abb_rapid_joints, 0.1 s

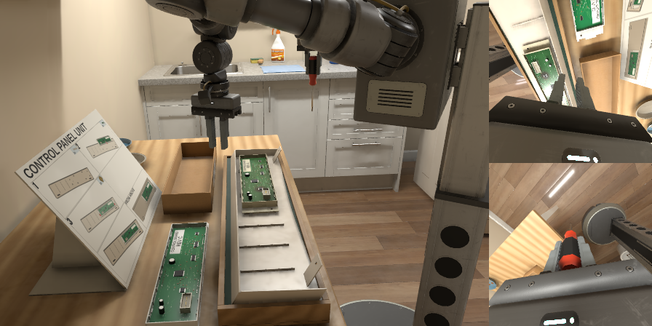R joints 133 44 -125 128 -69 23 72, 420 -311 280, -1 0 -100, -99 -11 1, 28. L joints 117 46 -119 129 -72 9 85, 420 310 201, -1 0 -100, 99 11 0, 22. Torso joints 774. Base. Camera -97 1034 516, 48 -79 -38, -86 -51 -3
T_ROB_R: MoveAbsJ [133.5,44.0,-125.5,127.9,-69.3,22.6,72.1], vmax, fine, tool0;
T_ROB_R: g_MoveTo 28.2;
T_ROB_L: MoveAbsJ [117.3,46.5,-119.4,128.9,-71.8,9.1,85.1], vmax, fine, tool0;
T_ROB_L: g_MoveTo 21.7;
Set_torso [773.7];
Set_base [0.0,0.0,0.0];

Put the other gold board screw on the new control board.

T_ROB_R: MoveAbsJ [133.4,44.1,-125.6,127.8,-69.3,22.6,71.8], vmax, fine, tool0;
T_ROB_R: g_MoveTo 0.0;
T_ROB_L: MoveAbsJ [116.2,44.2,-118.7,128.6,-71.3,8.7,88.1], vmax, fine, tool0;
